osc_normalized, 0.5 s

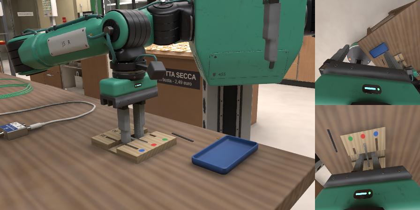R 469 -333 872, 0 -1 -100, 73 -69 1, 25. L 629 -63 1048, 0 0 -100, 0 -100 0, 110. Camera 1026 -278 1098, -96 0 -28, 1 100 -4

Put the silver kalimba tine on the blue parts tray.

[-0.005, 0.003, -0.001, 0.000, 0.000, 0.000, 1.00, 0.000, 0.000, 0.000, 0.000, 0.000, 0.000, -1.00]
